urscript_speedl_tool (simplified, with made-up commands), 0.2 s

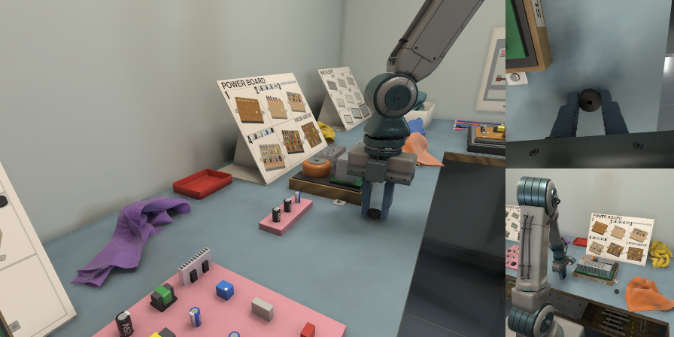R 232 284 505, 0 100 0, 82 0 -58, 25. Base. Camera 1105, -1 35 94, 100 4 0

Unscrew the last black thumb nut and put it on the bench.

speedl(in_tool([-0.002, 0.001, 0.016, 0.00, 0.00, 0.00]), a=5)
rq_move(217)
set_base([0.000, 0.000, 0.00])
